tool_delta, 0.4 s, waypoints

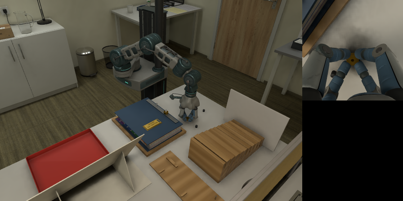R 202 822 953, 0 100 0, 80 0 59, 19, tips 0 -19 157, 19 0 157, 0 19 157, -19 0 157. Base. Camera 1597, 0 59 81, 100 1 0

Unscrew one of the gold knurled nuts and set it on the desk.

R500500505500500500485t501509496i489500495m503484492r515500493 B500500500
